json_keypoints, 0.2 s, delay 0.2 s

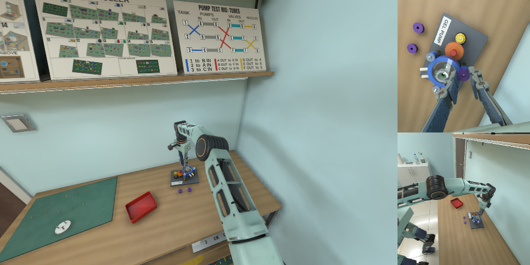R 687 195 884, 0 0 -100, 68 73 0, 23. Base. Camera 10 130 1535, 85 -5 -52, -6 -100 0
{"arm": {"points": [687.1, 195.1, 1003.6, 671.9, 179.3, 883.7, 701.1, 210.9, 883.5]}, "base": [0.0, 0.0, 0.000]}

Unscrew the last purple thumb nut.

{"arm": {"points": [687.8, 194.6, 1003.5, 686.3, 184.2, 883.5, 688.4, 204.1, 883.4]}}
